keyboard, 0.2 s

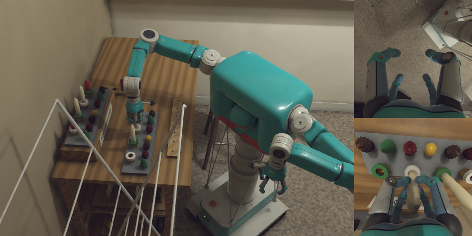R -201 1225 1252, -1 100 0, -70 -1 -71, 16, tips 0 -14 122, 14 0 123, 0 15 123, -16 0 123. L 347 1137 813, 1 100 0, -63 1 78, 70, tips 0 42 123, 41 0 123, 0 -41 123, -42 0 123. Base. Camera 2100, 0 70 72, 100 0 0

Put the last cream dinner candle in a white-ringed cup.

R> f4 x15
